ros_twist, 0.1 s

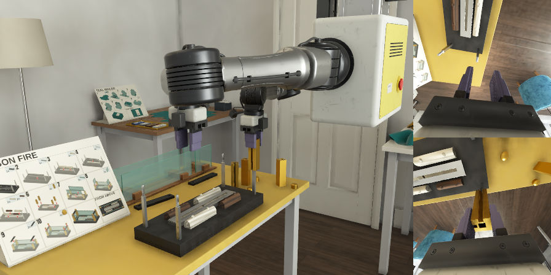R 348 -8 1032, 0 0 -100, -2 -100 0, 30. L 340 361 1109, 0 0 -100, -100 1 0, 36. Base. Camera -319 1151 1369, 59 -78 -23, -80 -60 -3

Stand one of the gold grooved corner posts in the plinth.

right_twist: {linear: {x: 0.002, y: 0.001, z: -0.060}, angular: {x: 0.00, y: 0.00, z: 0.00}}
right_gripper: {position: 0.000}
left_twist: {linear: {x: 0.000, y: 0.000, z: 0.000}, angular: {x: 0.00, y: 0.00, z: 0.00}}
left_gripper: {position: 0.036}
cmd_vel: {linear: {x: 0.000, y: 0.000}, angular: {z: 0.00}}
